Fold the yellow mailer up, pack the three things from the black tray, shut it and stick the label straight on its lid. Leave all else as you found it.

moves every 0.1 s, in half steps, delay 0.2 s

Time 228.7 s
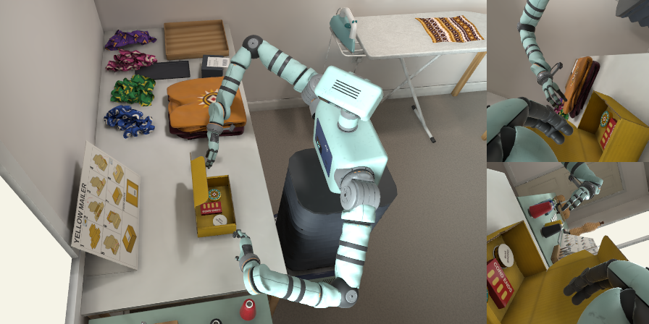C554 R473806469463585462517466408064t512501605i518577605m503577605e517733556 L502802375460585534498536407058t513496604i518426605m503425605e585795337

R464486554497444529500 L426494513497538531500
R457486535495450525500 L421496522497534529500
R449488498497460519500 L412496538497526521500
R456494481500474513500 L429496540498516514500
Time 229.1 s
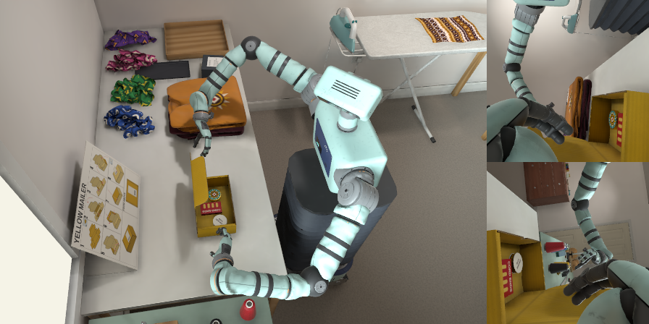C554 R463802481467574441563471428064t512501605i518577605m503577605e514736551 L483801378453574548457529414058t513496604i518426605m503425605e557790349

R479498487 L467496520
hold
hold
L507496501
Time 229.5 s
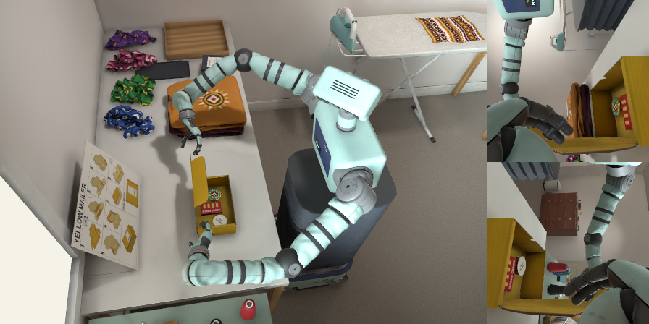C554 R455801478472571436576476440064t512501605i518577605m503577605e509741543 L470801384453570553446525420058t513496604i518426605m503425605e546785356

hold
R500500500 L499500502500500500500
L500498500
hold
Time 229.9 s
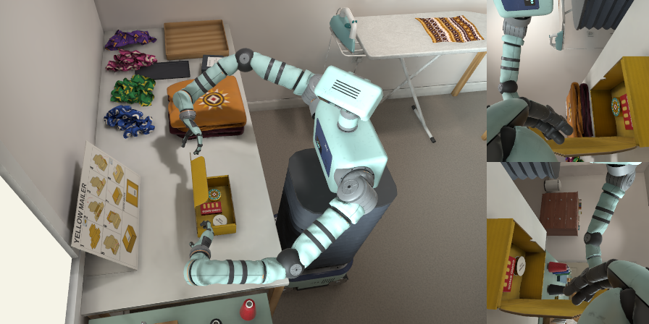C554 R456801478471571436576476439064t512501605i518577605m503577605e509741543 L470801384452571553446524419058t513496604i518426605m503425605e546786356

hold
hold
R506496500 L506496500
L504496501
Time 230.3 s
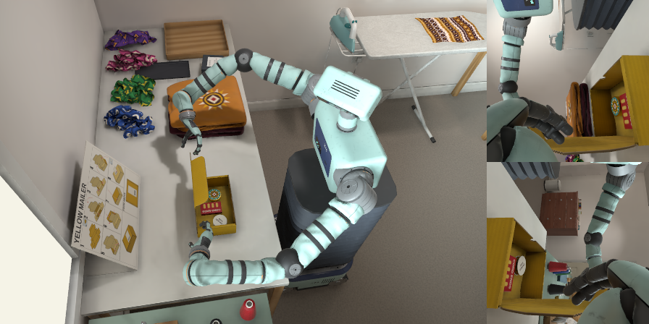C554 R456801478471571436576476439064t512501605i518577605m503577605e509740543 L470801384452570553446524419058t513496604i518426605m503425605e546786356

L504496501
hold
hold
R506496481t500502500i500498500m501497500 L499496523
R508496462t500503500m501499500 L495496543
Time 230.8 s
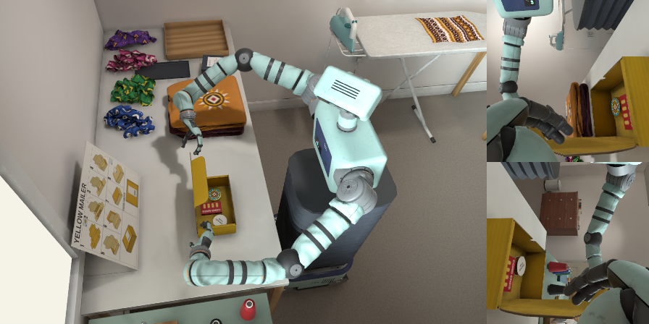C554 R456801478471571436576476439064t512501605i518577605m503577605e510740543 L471801384452571553446524419058t513496604i518426605m503425605e547786356

R508496457t501514500i500491500m500495499 L495496549
R508498457t501500500i500499500m500500499 L497496550
R508496457t500509500i500493500m500496500 L495498549
R508496460499502502500t499495500i500503500m500501501 L495498546500498500500
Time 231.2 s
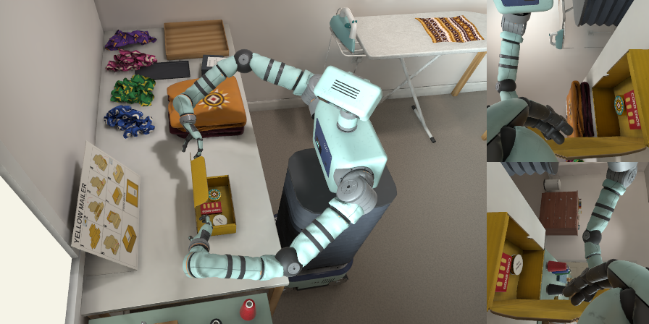C554 R457801472471571436576476439056t513505605i518574605m504575605e509740541 L469800391452571553446524419058t513496604i518426605m503425605e546788358

R508496472499516502500e501488496 L498496533500484500500
R507496485498530499500 L503496518502470501500
R511496493498536499500 L511496509502464501500
R514496499499538502500 L513496506503464500500
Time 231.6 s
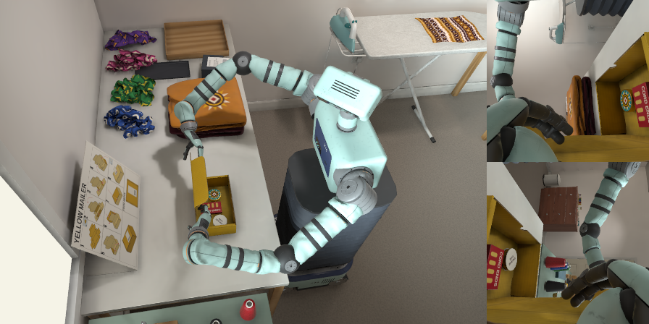C554 R458801463466571438570476433056t512505605i518574606m503574606e509737540 L467801401448571548453524415058t513496604i518426605m503425605e548794360

R516496500499538502500 L512496505504464501500
R514498499497538500500t501502500i500498500m500498499 L512498508502464501500
R513498498497536500500t501508500i500495500m500496499 L512498508502462501500m500501500e534538503
R512498495499536502500t501514500i500491500m500494500 L511498509502462501500
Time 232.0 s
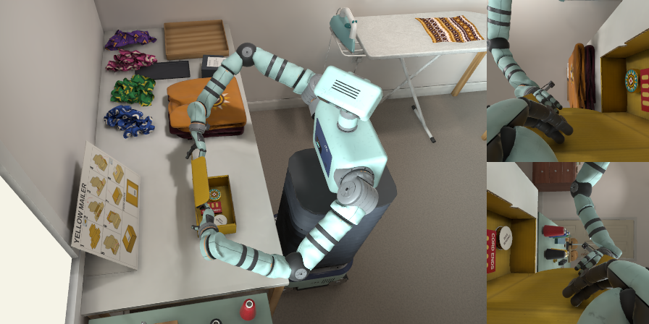C554 R460801462450570450549475416059t512503605i518574606m504575606e513736549 L469800402437570533478525406059t512496604i518426605m503425605e557802358

R515498492499538502500m499495500 L514500512502464501500
R519498490499538502500i500495500m499495500 L515500513502464501500i500500501
R520500488499536502500t501505499m500496499 L514500517502462504500t502498501
R520498488496536505500t501495500i500505500m500501500 L514500520502464504500
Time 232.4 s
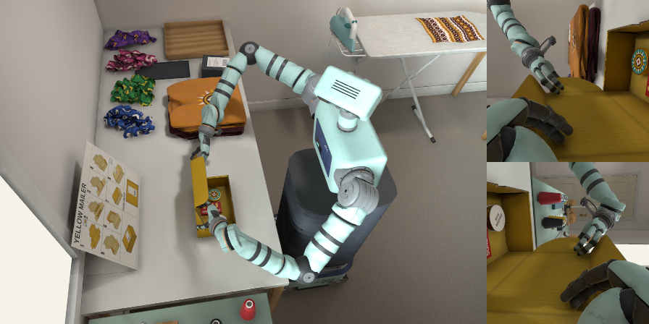C554 R462801462439570463527474407045t512511605i518567606m504570605e515743556 L471801403430570517502525403059t512497604i518426605m504426605e563807358

R523498483496532507500t501488500i500510500m500507501 L519502527502470504500e518538534
R521498481498522506500t501487500m500507501 L518502526500480506500t502497501
Rt501491499
L503500503500498500500t502497500
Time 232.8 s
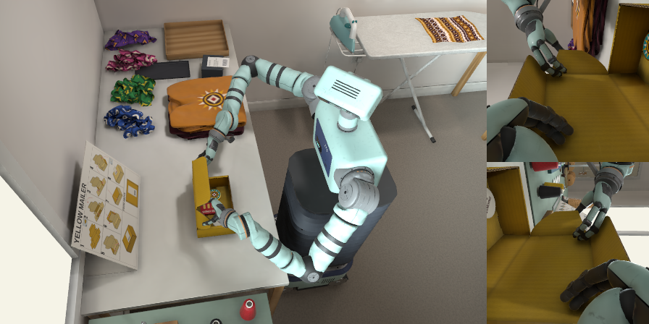C554 R466801460430568479503473404050t512508605i518570606m503570605e517765560 L474801406426568499526527407059t512498605i518426606m504426605e568814362

Rt501500500
Rt501502500 L502498501
Rt501503500
R503498497499502502500t501504500m500501499 L502498501500498500500
R505498494500504503500t501504501 L505500504
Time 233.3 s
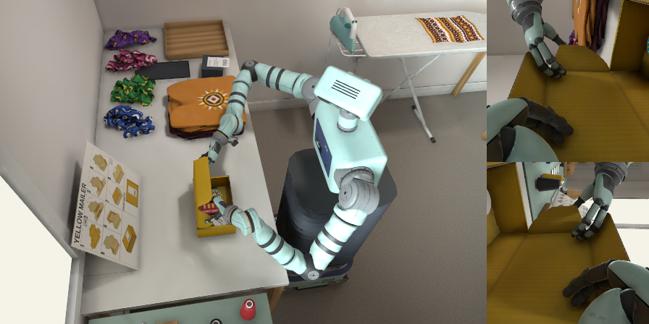C554 R467801459429567481499473404063t512499604i518575606m504574606e517768560 L475801408426567496529528408057t513495605i518426606m503426605e569816364

R517500480502496507500t501504501 L512504520497504503500t501499500
R531504464505486510500 L521506539493514508500
R530504468505486507500t500505501 L520504535495514506500
Rm500500501 L510500516497506503500t501498500
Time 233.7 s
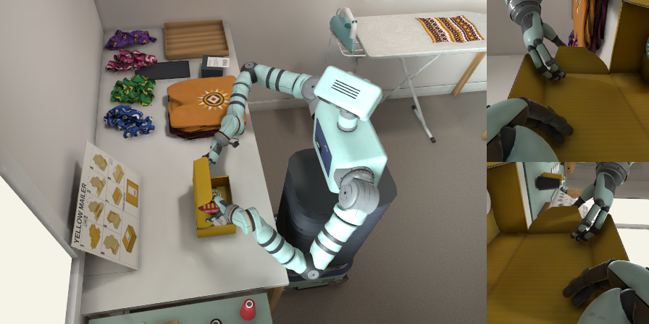C554 R469802457427566481501473404061t513501604i518575606m504575605e517770558 L476802410425566496529527408057t513495605i518426606m503426605e569817365

Rt501504500
Rt501504500
Rt501501500m500499500 Lt501497500m500501500
R503498500501492496500t500499500i500496500m500495500 L504496498498508496500t501498500i500503499m500505500
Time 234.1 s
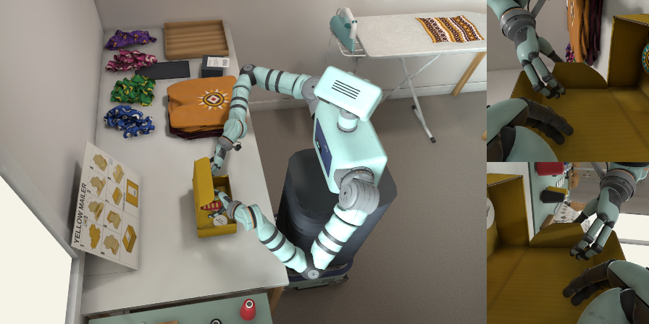C554 R472802453426564478507475403059t513503605i518575606m504575606e516771556 L478803414423564499522525406059t512498604i518426606m503426605e570818366

R505498504504482493500 L504496495498518490500
R502498507506478490500i500496500m500495500 L504496493498522487500t501498500i500504500m500505500
R502498507508476488500t501500500i500496500m500495500 L504498493498524487500i500506500m500505500
R502498507506474490500i500496500m500495500 L504498495496524489500m500505500
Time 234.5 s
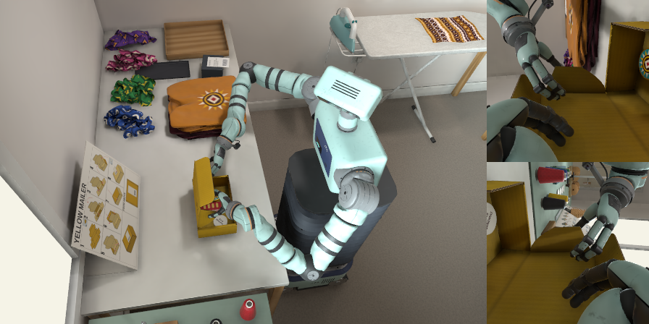C554 R473803453429566474513476404058t512501604i518572606m504571606e515766557 L478802414425566503517523404057t512498604i518428605m503429605e568815363

R503498505506476490500t501501500i500496500m500495500 L504498495496524489500i500505500m500505500
R502496507505484491500i500495500m500494500 L504498495499518492500i500505500m500505500
Ri500495500m500494500 L503496497i500505500m500505500
R502496501i500495500m500494500 Li500505500m500505500
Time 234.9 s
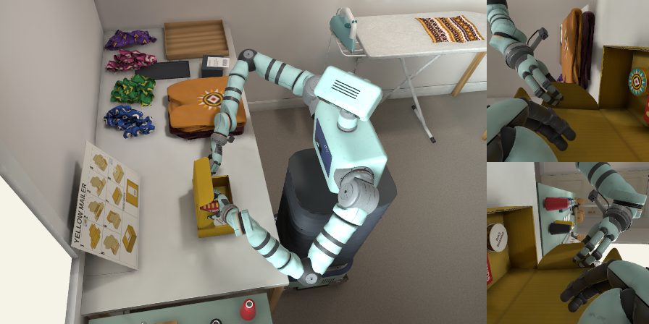C554 R473803454440572466529480406054t512500604i518567606m504566606e513748555 L479803413433573514501520402051t512498604i518434605m503435605e564808357

Ri500494500m500494500 L502496501i500504500m500505500
R504498501i500494500m500494500 Li500504500m500505500
R504498501i500494500m500494500 L501498498i500504500m500505500
R502498501i500494500m500494500 Li500504500m500505500
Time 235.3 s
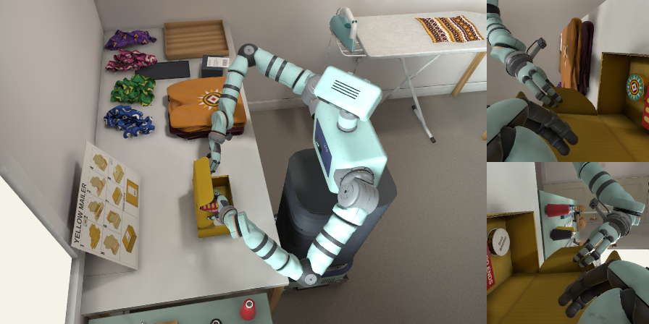C554 R473803455443574465531480407046t512500604i518560606m504557606e513742553 L479803413435574516498520402044t513498604i518441605m503442605e564807356

R502498501i500494500m500494500 Li500504500m500505500
Ri500494500m500494500 Li500504500m500505500
Ri500494499m500494499 L503498500i500504500m500505500
R502498501i500494499m500494499 Li500504500m500505500
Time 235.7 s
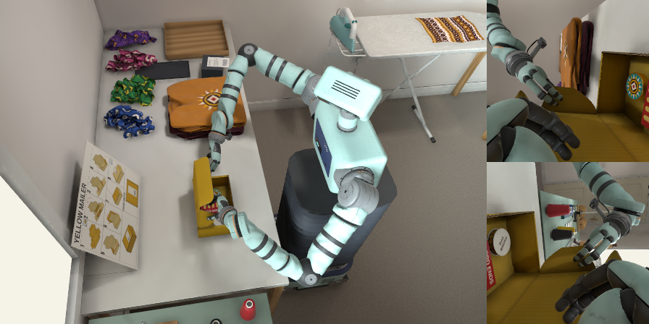C554 R473803455443574465531480407039t512500604i518554606m504551606e513741553 L479803412435574516498520402039t513497604i518445605m503447605e564807356

Ri500494500m500494500 Li500505500m500505500
Li500505500m500505500
R503498503i500495500m500498500 L501498498i500505500m500505500
Rt500508501i500497499m500499499 Li500505500
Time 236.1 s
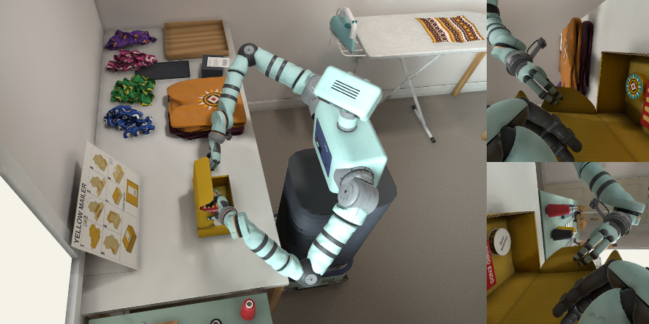C554 R473803455443574465531480407032t512501604i518547605m504544605e513741553 L479803412435574516498520402033t512497604i518450605m504454605e564807356

Rt501519500i499492496m500496497 Li500505500
Rt502530496i499487492m500493495 Lt500491500i500502499m500501499
Rt502532494i499486491m500492495 Lt501481499i499507496m500504497
R503496500i500491494m501495497 L503498500t502470496i499513493m501507496
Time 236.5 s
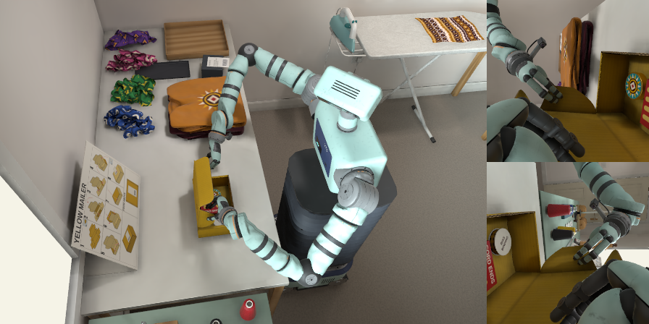C554 R473803456443574465531480407022t512506605i517540604m504541604e514741553 L479803412435574516498520402027t512497604i518455606m504458605e564807356

R503496500t502522492i498487494m501493498 Lt503468493i499514492m501508495
Rt502522492m500494499
Rt502523492i498486493 Lt502477492i500514494m500507498
Rt502525491 Li499515493
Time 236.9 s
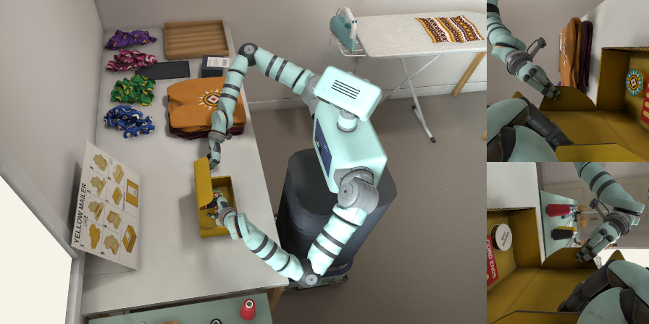C554 R472803456443574465531480407000t514522603i517533600m505534601e514741553 L479803411435574516498520402001t513479603i516465601m504465602e564807356

Rt502528490i498487491 Lt502476491i498517490
Rt502528489 Lt502474490
Li498515491
hold
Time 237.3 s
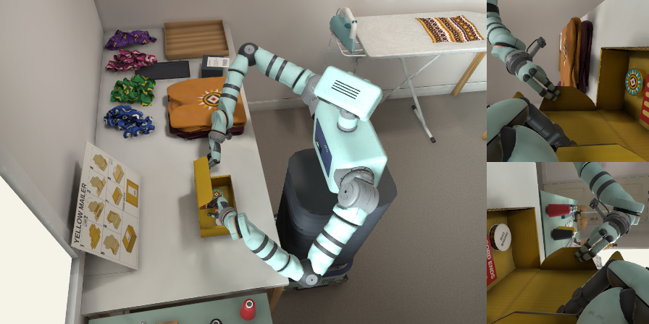C554 R473803456443574465531480407000t514521604i517531601m504532602e514741553 L479803411435574516498520402000t513478603i517467602m504468602e564807356

hold
hold
R520508501498498509500 L519506506499500510500e521524510
R537518503497496519500 L537516506497498519500e546542513
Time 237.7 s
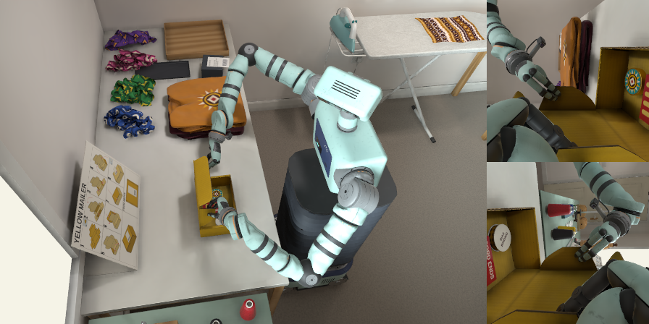C554 R472803456443574465531480407000t514522604i517532601m504533602e514741553 L479803411435574516498520402000t513479604i517467602m504468602e564807356

R542524507496498526500t502527490i497485490m501495497 L543522508498498524500
R537528506494498529500 L539526510497500529500
R536532504493498533500 L538530508497502531500
R534536503493500533500 L533534507495502533500
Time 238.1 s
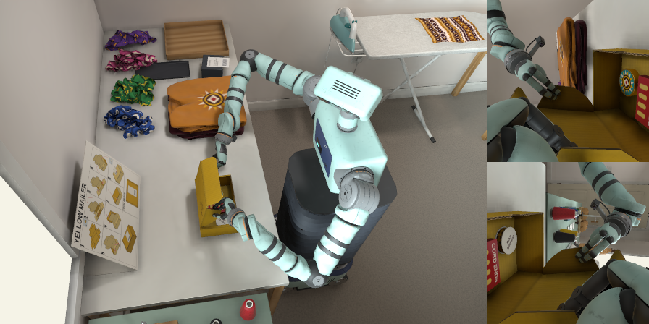C554 R478806456435567464534483408000t513522604i517533602m504532602e517757560 L485806412426566514498518402000t512479604i517468602m504468602e573814358

R529540503493500533500 L530538508495500533500
R526540504494500532500 L526538507497500531500
R516526503496500520500 L516524503497500521500t505473490
R506508500498500509500 L506508502e514510515
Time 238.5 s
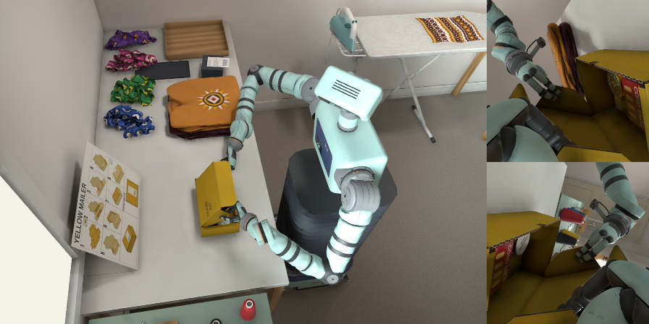C554 R484813458421548460538488409000t513522604i517532602m504532602e526781566 L492813413413547511494513401000t512478603i517467602m504468602e589824365

Le499504507
hold
Lt504479494i498511493
Lt501493499i499504498m500501499
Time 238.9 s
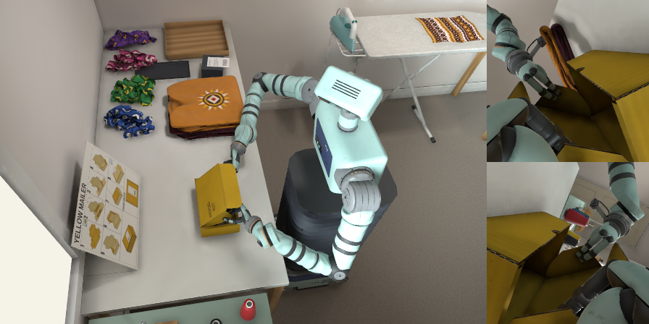C554 R486816458417539460539490409000t513522604i517532602m504532602e531789566 L494816413408539511493510401000t512478603i517467602m504468602e595827369

Lt500501500i500499500m500499500
Rt504526490i497484489m501495496 Lm500498500
Lt501501499i500498501m500498500
Lt501500499i500496501m500497500
Lt501502499i501490502m500492501
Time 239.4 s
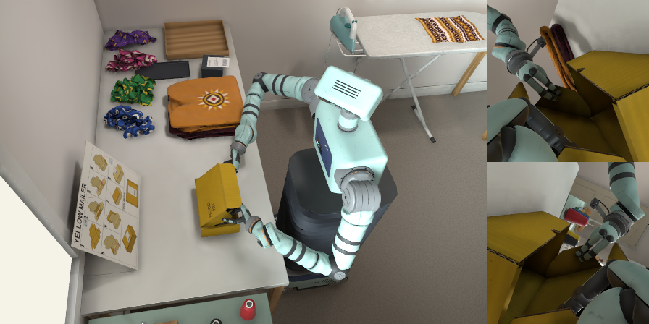C554 R486816458417539460539490409000t513522604i517532602m504532602e531790566 L494816414408539511493510401002t511482604i517468602m504467602e595827369

Lt502505501i501482503m500482503
Li500481502m500485502
Lt502502501i500485501m500487502
Lt502499501i500492501m499492501
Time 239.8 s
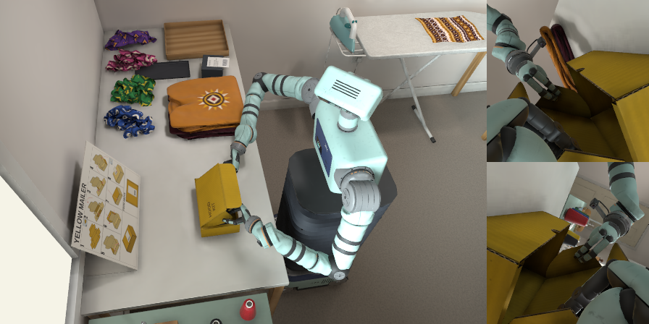C554 R486816458417539460539490409000t513522604i517532602m504532602e531790566 L494816414409539511493511401014t511486603i517460604m504458603e595827369

Li500496501
Lt501498500
Lt501497500
Lt501497500
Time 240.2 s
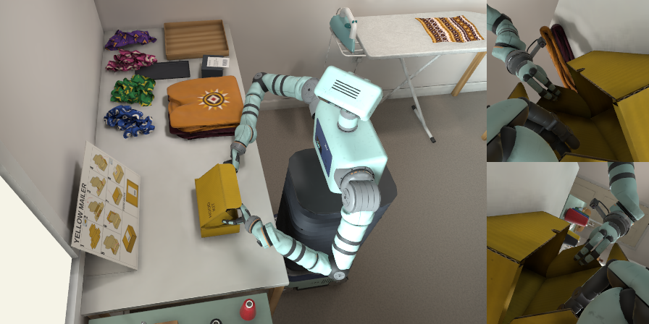C554 R486816458417539460539490409000t513522604i517532601m504532602e531790566 L493816414409539511493511401032t513488605i517444605m504444605e595827369

Lt501496500
hold
L501498498t501502499i500494499m500494500
Rt505526490i497483488 L503498487t500509499i500488499m500489500
L511498478t500517499i500484500m500484500
L541498485t500516500i500482500m500483500
L571500495t499516499i500482500m500482500e566500496
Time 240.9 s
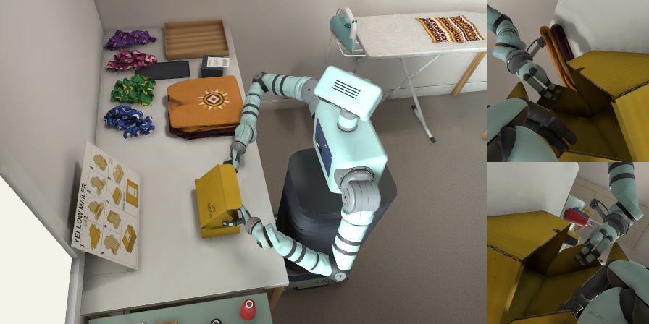C554 R486816458417539460539490409000t513522604i517532601m504533602e530790566 L494816411409539511493511401050t513495604i517433605m503433605e596826367

L572498475i500486500m500485500e574492487
L559496443501500498500e567476468
L539490418502498491500t500501500i500497500e546464450
L519480411506494484500
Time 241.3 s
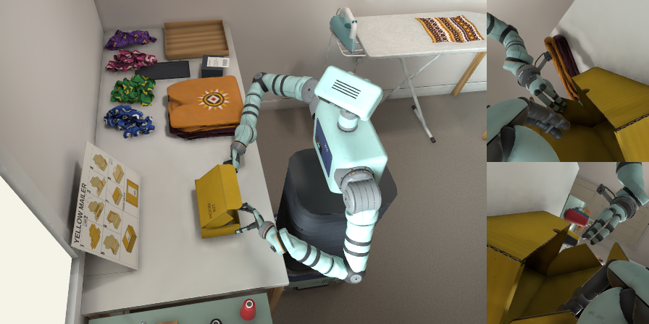C554 R486816458417539460539490409000t513522604i517532601m504533602e530790566 L507816407409539511493511401081t512510603i517414605m503415606e608825365

L500464439510488469500t500499501
L487452475515484458500t500498501
L481446492518482452500
Rt506526491m501494496 L481446494516482451500
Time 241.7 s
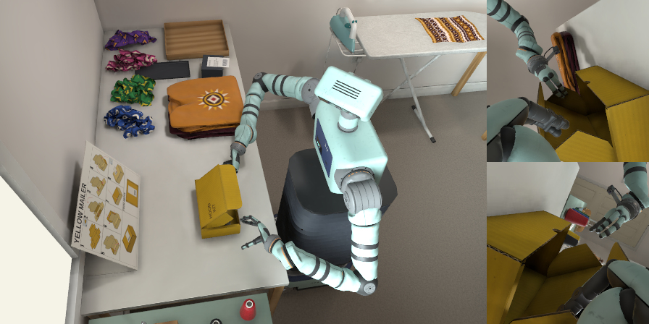C554 R486816458417539460539490409000t513522604i517532601m504533602e530790566 L510810392419558508504519402081t513510603i517414605m503413605e610813349

L481446497516480451500e429426447
L481448507519478453500e430430461
L478452531520472459500e424438475
L477458557520466464500e418452491
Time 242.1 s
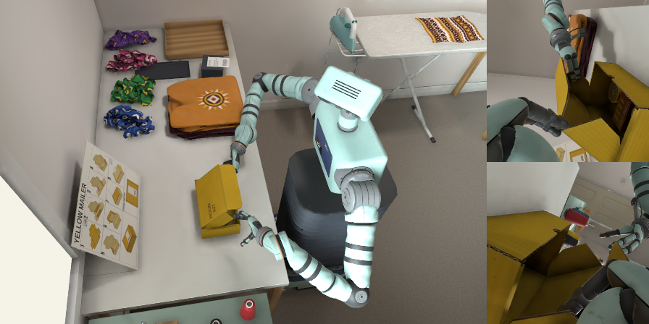C554 R486816458417539460539490409000t513521604i517531601m504533602e531790566 L506801391440580507524526406081t513509604i517414605m503413605e598800338

L475462581520460470500e404470510
L475466600519456474500e389484531
L476468608518454476500e378488551
L474468610520452477500e373482565
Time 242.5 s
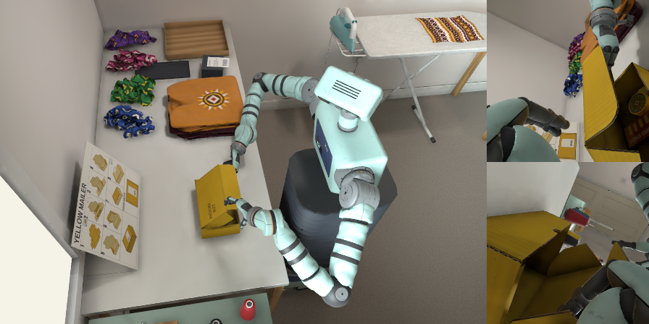C554 R486816458417539460539490409000t513521604i517531601m504533602e531790566 L501794404461592506555528421081t513509604i517414605m503413605e580789336

L476470608517454477500e376474578
L478478600514458475500e387468585
L483508569503472471500
Rt507526490i497483487m501493495 L490540536493486468500
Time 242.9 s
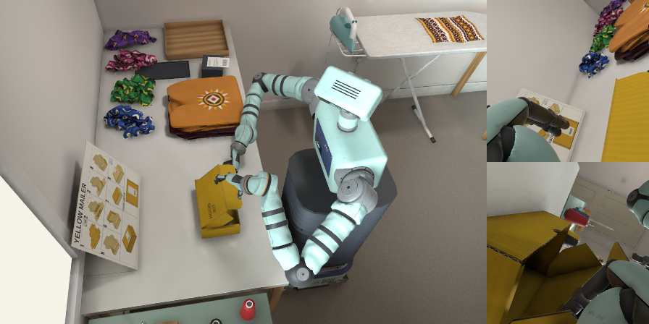C554 R486816458417539460539490409000t513521604i517531601m504533602e531790566 L495788427477597507583523450081t513509604i517414605m503413605e553784348

L495558515486496467500
L498556506485500469500
L499534502490500481500
hold
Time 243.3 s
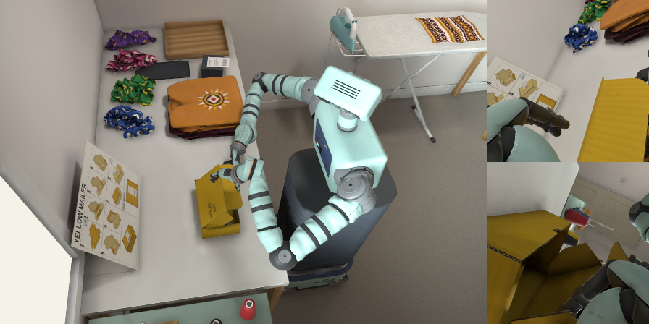C554 R486816458417539460539490409000t513521604i517531601m504533602e531790566 L493798434501600499591499458081t513509604i517414605m503413605e541779359

hold
hold
hold
hold
L500500500
